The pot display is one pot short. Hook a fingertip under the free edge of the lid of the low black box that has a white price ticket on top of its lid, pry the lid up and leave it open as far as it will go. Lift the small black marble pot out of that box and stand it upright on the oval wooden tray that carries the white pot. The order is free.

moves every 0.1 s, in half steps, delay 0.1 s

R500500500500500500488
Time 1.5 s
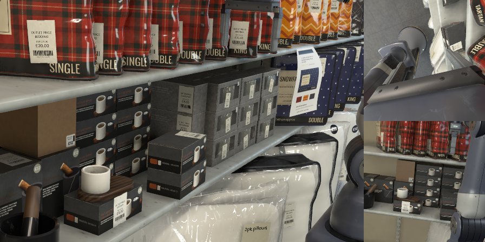C513 R542530555500600499412501548110e621496539

R496506503501504503500
R492518507502510505481
R487534514501518512500
R482548520503526517484
R479554521503530521500
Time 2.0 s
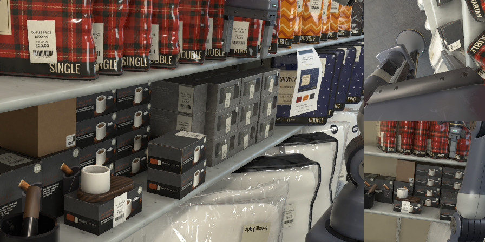C513 R540535558494600501418495557082e623496539

R477556520504530524484
R478556518503528526500
R478554518502526528484
R477552516502524528500
R477552516502524528484
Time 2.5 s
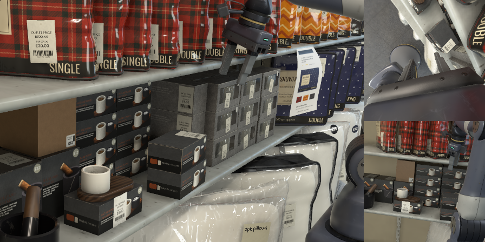C513 R534550563472596508439476576049e631497536

R478550514502522529500
R479548512501522531485
R481546513500520533500
R481544513498518532484
R481544511497520534500
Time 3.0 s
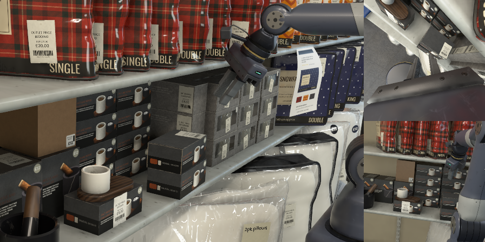C513 R529564567449585516465463586021e638498534

R482544509495518533484
R484542510495516533500
R483540512495516533500
R485540513495516533500
R488540512493516534500
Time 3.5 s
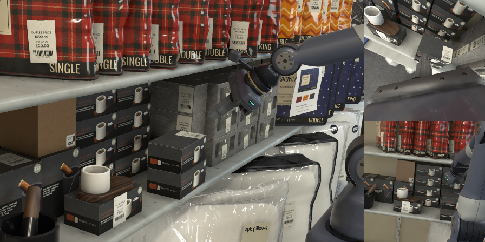C513 R524575570429567523492460591000e639498534

R490538513491514533500
R491536514491514533500
R493534514491512533500
R495534515488512534500
R497530516488512534500
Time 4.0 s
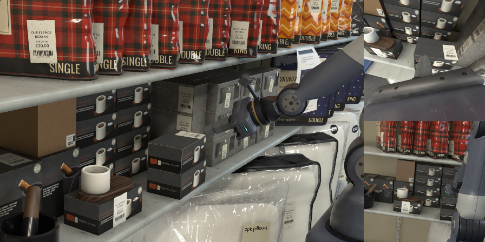C513 R523586574415544529516469594000e627496537

R500528520488512534500
R501526521486512533500
R503526521486510533500
R508522521489510532500
R509518522489510532500
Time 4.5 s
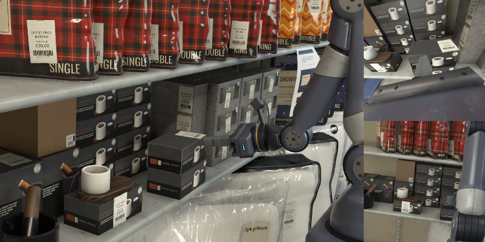C513 R523594579409521535533488594000e598498549

R508512517492508527500
R506506512496504518500
R504502506498502510500
hold
hold
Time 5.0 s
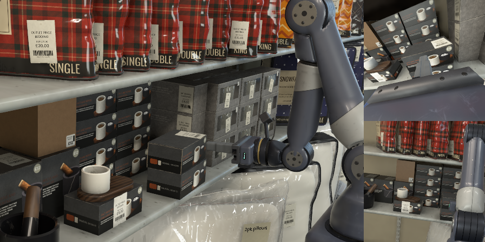C513 R525596583408508539539500592000e577507561

hold
R488500507
R476502517500502500500
R470502521
R473502520500502500500
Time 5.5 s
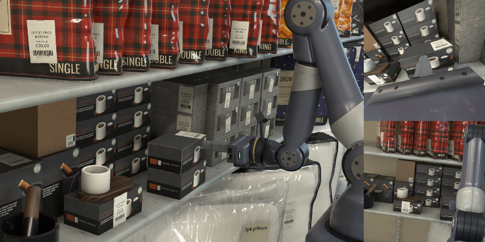C513 R522597585408507539539500592000e576508562

R481498513
R486496507
R493492501
R497488501
R497480501
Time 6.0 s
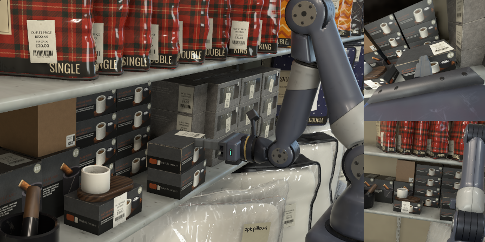C513 R518596588409507540540500592000e577507561

R497474501
R495468502
R492464503
R489462504
R489466504
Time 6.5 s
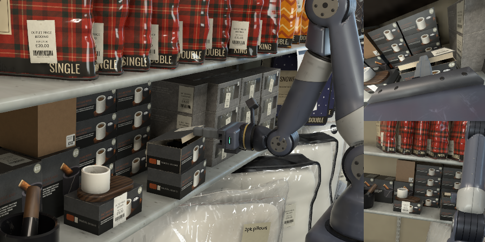C513 R516588589409507540540500592000e587502556

R492478503
R496492500
R498498499
hold
hold
R506510496
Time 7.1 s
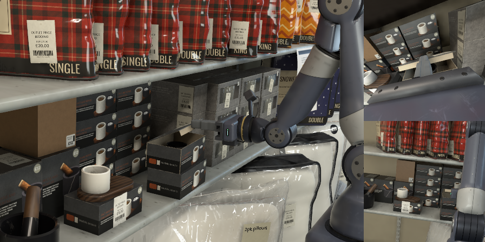C513 R515584589409507540540500592000e593500553

R510522494
R507532494
R499536497
R479520508
R459496516501502498500
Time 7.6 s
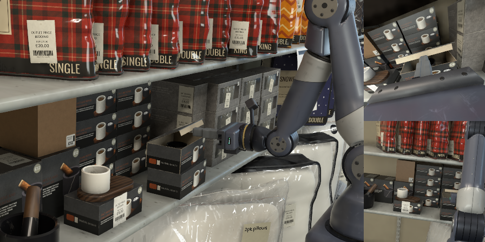C513 R516590588409507540540500592000e585503557

R453472520498502495500
R456454519497502492500
R460446519494502488500
R460448519492502485500
R452460522492502483500
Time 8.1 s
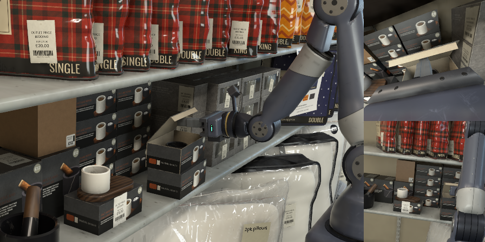C513 R504583593410513541541500591000e592500552

R444476524493502481500
R438494528493502481500
R438508528491500482500
R444522524491500482500
R455528521492500483500
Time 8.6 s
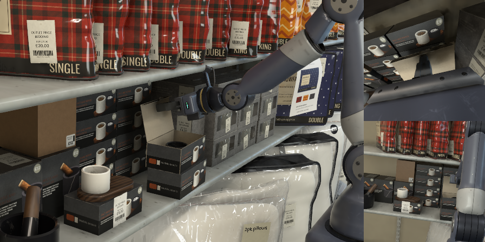C513 R489578600414531540542500591000e593499551

R471526510494500488500
R486518507497500492510
R500510500500500496507
R511504496499500497517
R524500487
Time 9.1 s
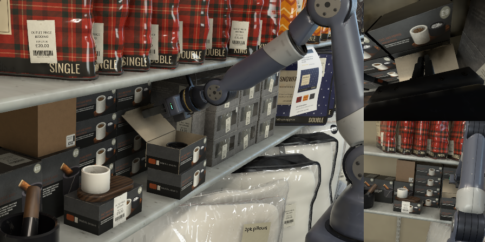C513 R482584604418541539542500591007e587502554

R535498483499500497523
R540500481497500496500
R542500482497500496521
R543500480498500495500
R543500480498500495521
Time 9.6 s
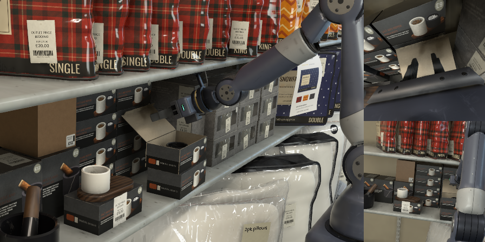C513 R491584600419544538542500591041e594499551

R541500479498500495500
R540500481498500495519
R540500481498500495500
R537500482497500496509
R527500486499500497500
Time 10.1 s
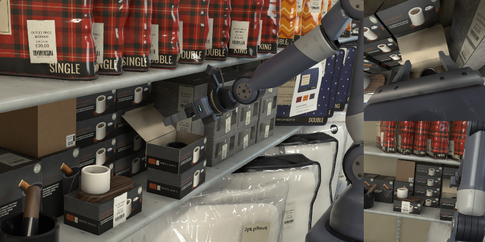C513 R502584595421549537542500591075e604497546

R517500492
hold
R503500499
hold
hold
R499518497495500491500
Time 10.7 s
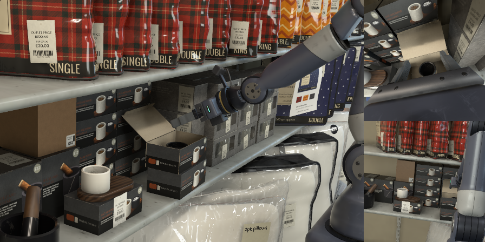C513 R506584593421550537542500591080e608496545

R495538496492500485500
R491556496492498480500
R490564498492498479500
R492560498493498486500
R494546499496500494500
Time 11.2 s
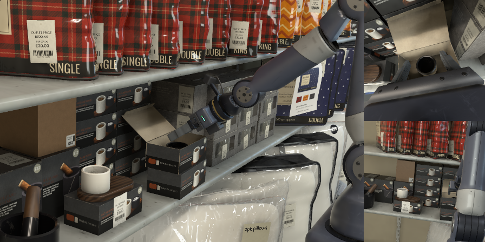C513 R505595592429562533542500591080e600497548

R497530501
R499518502
R500508500
hold
hold
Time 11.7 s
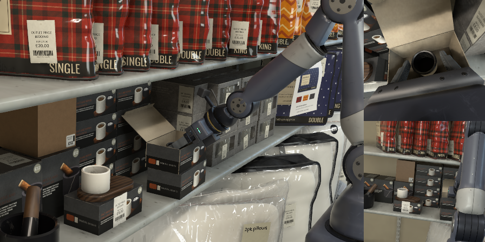C513 R504603592430564532542500591080e593499551

R500500500500500500470
hold
hold
R501498498
hold
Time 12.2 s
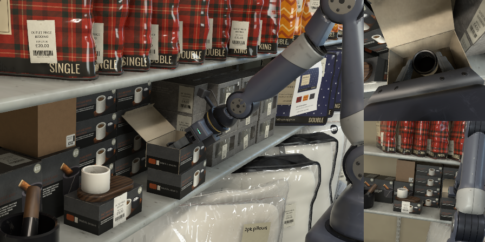C513 R504603592430564532542500591062e593499551

hold
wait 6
R501482498
R504464497
R507438494
R503422488500498500500
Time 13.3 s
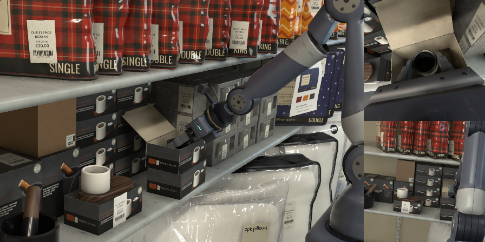C513 R504599592431565532542500591061e596498550

R485430462501490503500
R463452434501480503500
R445478416501474503500
R437492408501470503500
R437500404500470504500
